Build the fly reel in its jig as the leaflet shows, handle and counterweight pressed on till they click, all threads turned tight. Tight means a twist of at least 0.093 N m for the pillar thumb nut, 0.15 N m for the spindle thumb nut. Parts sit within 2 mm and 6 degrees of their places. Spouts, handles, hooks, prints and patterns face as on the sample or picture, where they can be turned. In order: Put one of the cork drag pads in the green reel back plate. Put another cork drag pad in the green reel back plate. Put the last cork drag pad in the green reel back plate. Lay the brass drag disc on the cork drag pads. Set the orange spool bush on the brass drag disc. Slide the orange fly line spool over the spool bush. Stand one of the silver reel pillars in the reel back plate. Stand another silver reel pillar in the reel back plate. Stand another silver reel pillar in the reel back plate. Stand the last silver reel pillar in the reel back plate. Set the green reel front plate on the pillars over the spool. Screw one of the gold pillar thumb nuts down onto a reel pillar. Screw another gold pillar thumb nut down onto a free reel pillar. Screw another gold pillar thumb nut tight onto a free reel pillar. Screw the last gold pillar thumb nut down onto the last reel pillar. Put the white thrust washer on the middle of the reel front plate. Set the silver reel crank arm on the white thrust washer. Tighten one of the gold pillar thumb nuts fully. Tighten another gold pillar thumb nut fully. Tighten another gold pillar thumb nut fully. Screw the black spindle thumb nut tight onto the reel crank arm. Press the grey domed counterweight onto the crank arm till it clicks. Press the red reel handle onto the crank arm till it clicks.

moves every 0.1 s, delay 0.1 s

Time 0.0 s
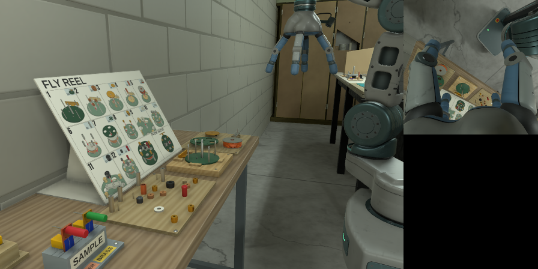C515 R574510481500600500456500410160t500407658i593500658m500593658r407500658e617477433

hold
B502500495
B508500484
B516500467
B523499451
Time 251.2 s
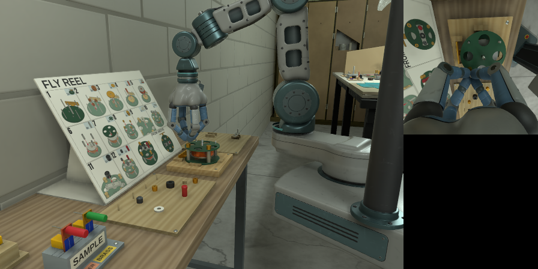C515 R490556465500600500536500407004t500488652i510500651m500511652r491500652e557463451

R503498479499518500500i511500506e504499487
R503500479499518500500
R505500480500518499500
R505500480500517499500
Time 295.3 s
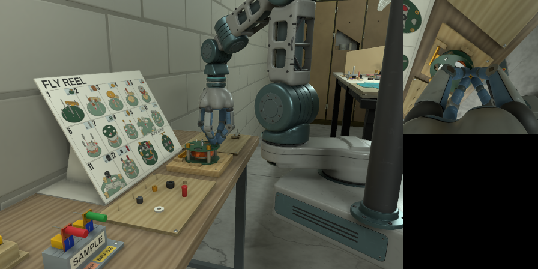C515 R511562477500600500584500446007t500487657i513500657m500514657r487500657e550463426

hold
R500500500500500500500
hold
hold
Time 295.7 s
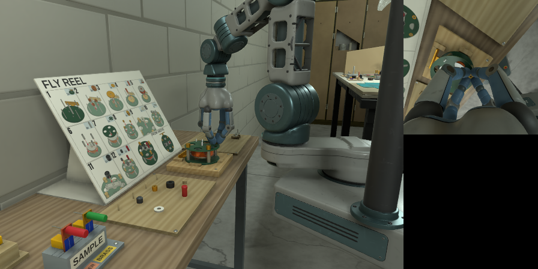C515 R511562477500600500584500445007t500487657i513500657m500513657r487500657e550463426

R500499500500497500500t500507497i489500495m500489495r511500494
R500498500500492500500t500502499i496500498m500496498r504500498
R501498500500483500500t500499500i501500500m500501500r499500500
R501499500500474500500t500497500i503500500m500503500r497500500
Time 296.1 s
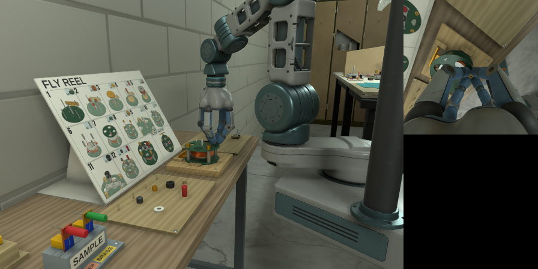C515 R511562477500600500590500457010t500486658i514500657m500514657r486500658e550463426

R500499500500461500500t500495500i505500500m500505500r495500500
R500499500500451500500t500493500i507500500m500508500r493500500
R500500500500447500500i505500500m500505500r495500500
R500500500500446500500t500497500
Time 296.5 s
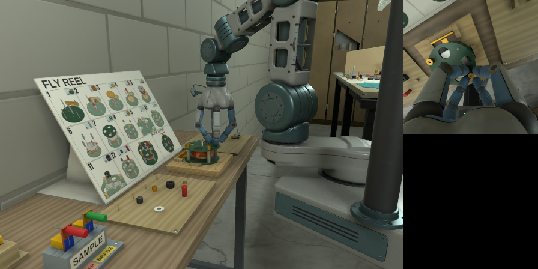C515 R511562477500600500598500521023t500479658i520500657m500521657r479500658e552463428

R500500500500446500500
R501501500500446500500
R501500500500446500500
R500500500500446500500
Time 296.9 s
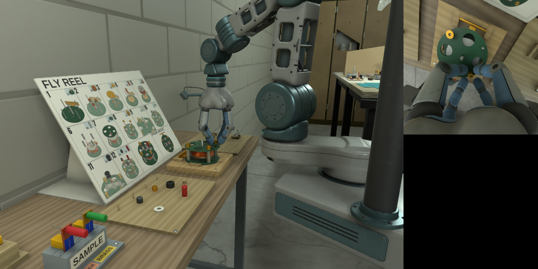C515 R511562477500600501554500584024t500478658i521500657m500521657r479500657e556463430

R500500500499446500500
R500500500500446500500
R500500500500446500500
R500500500500446500500
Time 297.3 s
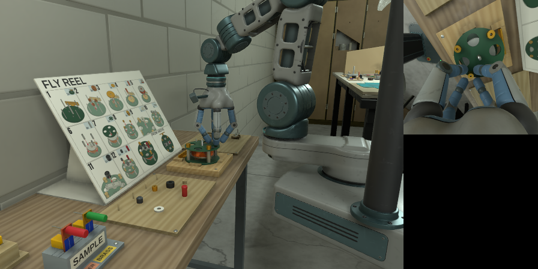C515 R511562477500600500477500597024t500478658i521500657m500521657r479500657e559464434

R500500501500446499500
R501500501500446500500
R500500500500446500500
R500500500500446500500
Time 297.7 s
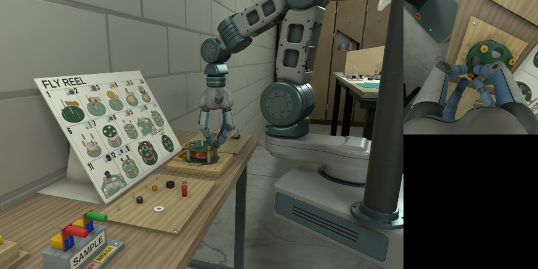C515 R511562477500600500414500552024t500478658i521500657m500521657r479500657e563464439

R500500500500446500500
R500500500500446500500
R500500500500446500500
R500500500500446500500
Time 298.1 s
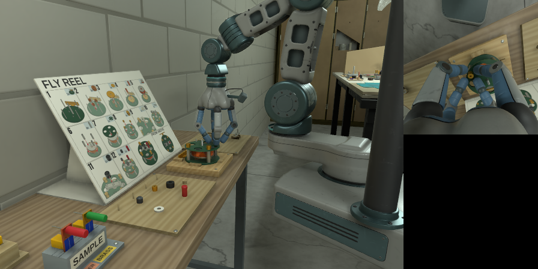C515 R511562477500600500403500475024t500478658i521500657m500521657r479500657e566464444

R500500500500446500500
R500500500500446500500
R500500500500446500500
R500500500500446500500
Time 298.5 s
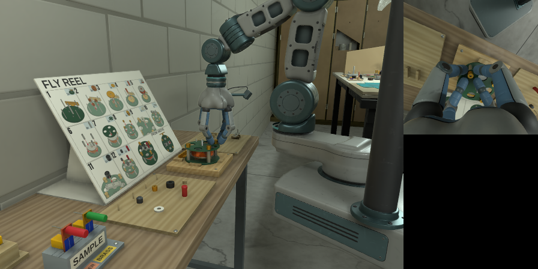C515 R511562477500600500450500413024t500478658i521500657m500521657r479500657e569463449

R500500500500446500500
R500500500500446500500
R500500500500446500500
R500499500500447500500
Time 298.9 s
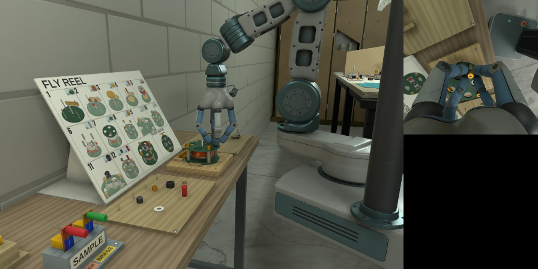C515 R511562477500600500527500404024t500478658i521500657m500521657r479500657e570463454

R500500500500454500500
R500500500500463500500
R500500500500479500500
hold
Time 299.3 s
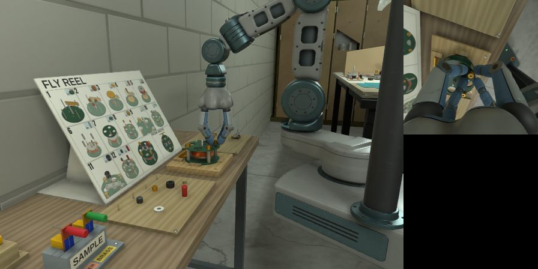C515 R511562477500600500572500431024t500478658i521500657m500521657r479500657e571463457

R501500500500499500500
hold
R500500500
Rt500506500i495500500m500495500r505500500
hold
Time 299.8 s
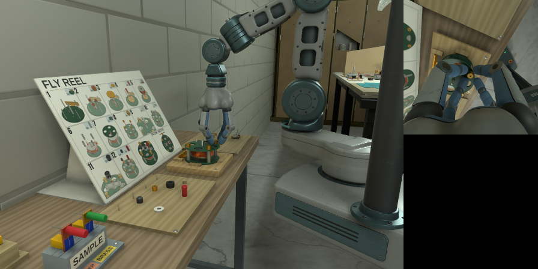C515 R511562477500600500573500431024t500478658i521500657m500521657r479500657e571463457

Rt500506500i495500500m500495500r505500500
Rt500506500i495500500m500495500r505500500
Rt500506500i495500500m500495500r505500500
Rt500500499i495500500m500495500r505500500
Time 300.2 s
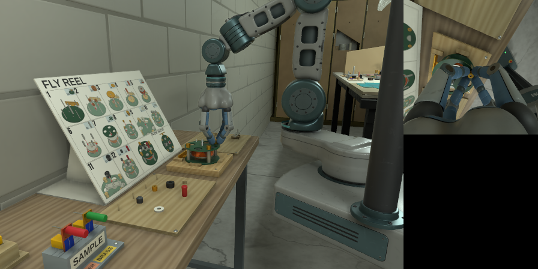C515 R511562477500600500573500431011t500485658i516500658m500516658r485500658e571463457

Rt500504498i496500498m500497498r503500498
Rt500508496i491500495m500491495r509500495
Rt500512495i486500492m500486492r514500492
Rt500512494i484500491m500485491r515500491
R501500500500502500500
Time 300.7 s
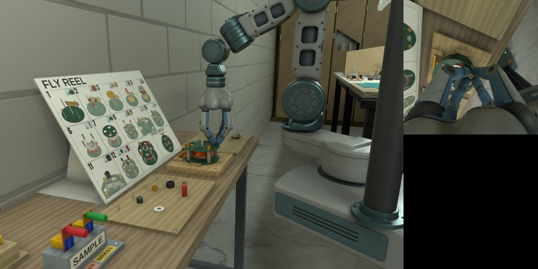C515 R511562477500600500573500431008t500487658i514500658m500514657r486500657e571463457

R501500500500510500500
R501500500500521500500r514500492
R500500500500533500500
R500500500500541500500
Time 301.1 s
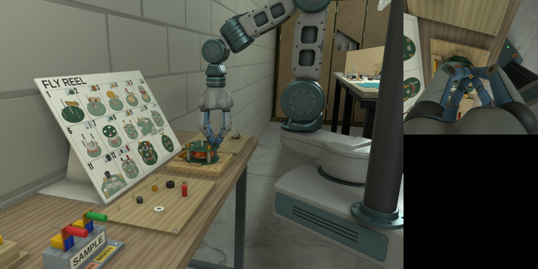C515 R511562477500600500550500414008t500487658i514500657m500514657r487500657e571463456

R500500500500545500500e497500489
R500499500500546500500
R500499499500546500500
R500500500500545500500
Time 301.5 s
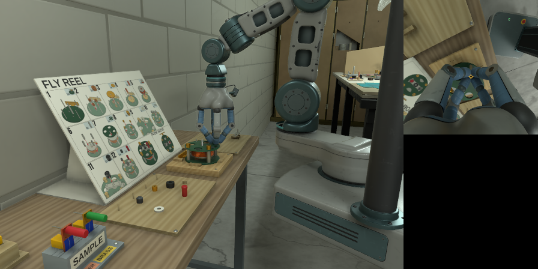C515 R511562477500600500487500401007t500487657i513500657m500514657r487500657e570463451

R500500500500539500500
R500500499500532500500
R500501499500519500500
R500503500
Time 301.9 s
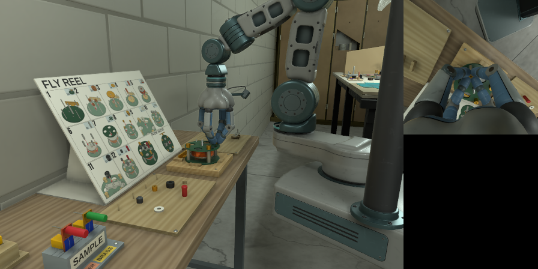C515 R511562477500600500445500417007t500487657i513500657m500514657r487500657e569464449

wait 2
Rt500513493i482500490m500482490r518500490
Rt500520488i472500481m500472482r528500482
Rt500523484i467500475m500467476r533500476
R500503499500502500500t500523485
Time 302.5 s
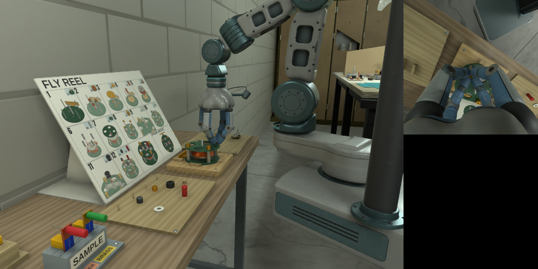C515 R511563477500600500444500417006t500488657i513500657m500513657r487500657e568464449

R500503499500508500500m500467476
R500503499500515500500
R500503499500523500500
R500503499500529500500
